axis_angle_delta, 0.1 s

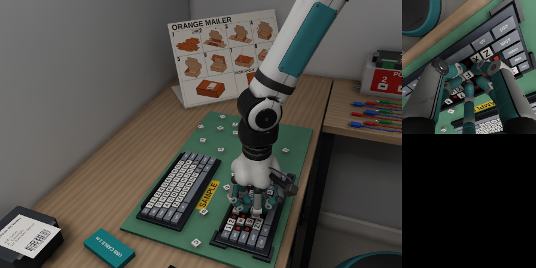R 469 359 43, 0 0 -100, 99 17 0, 26, tips 0 -21 146, 19 -6 146, 12 17 146, -12 17 146, -20 -7 146. Camera 269 909 625, 43 -71 -55, -87 -49 -4

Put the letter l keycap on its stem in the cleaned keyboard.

position: 0.1 -0.2 0.4; gripper: 2.6; thumb: 0.0 0.0 0.0; index: 0.0 0.0 0.0; middle: -0.1 0.0 0.0; ring: 0.0 0.0 0.0; little: 0.0 0.0 0.0
